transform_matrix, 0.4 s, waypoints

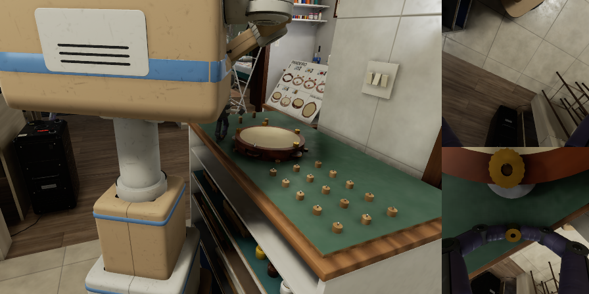R 416 -144 897, 0 0 -100, -99 17 0, 12, tips 0 -17 130, 0 12 130. L 266 321 1004, 0 0 -100, -87 49 0, 126, tips 0 101 126, 0 -101 129. Base. Camera -556 -279 1290, 91 13 -40, 15 -99 3
right matrix: -0.166 -0.986 0.001 0.416 -0.986 0.166 0.000 -0.144 -0.001 -0.001 -1.000 0.897; gripper: 0.012; thumb: 0.000 -0.017 0.130; index: 0.000 0.012 0.130
left matrix: -0.491 -0.871 0.001 0.266 -0.871 0.491 -0.005 0.321 0.004 -0.003 -1.000 1.004; gripper: 0.126; thumb: 0.000 0.101 0.126; index: 0.000 -0.101 0.129
base: 0.000 0.000 0.000

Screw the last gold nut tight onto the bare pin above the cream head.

right matrix: -0.043 -0.999 -0.006 0.409 -0.999 0.043 0.001 -0.151 -0.001 0.006 -1.000 0.957; gripper: 0.000; thumb: 0.000 -0.008 0.125; index: 0.000 -0.001 0.123
left matrix: -0.491 -0.871 0.000 0.266 -0.871 0.491 -0.003 0.321 0.003 -0.001 -1.000 1.004; thumb: 0.000 0.102 0.126
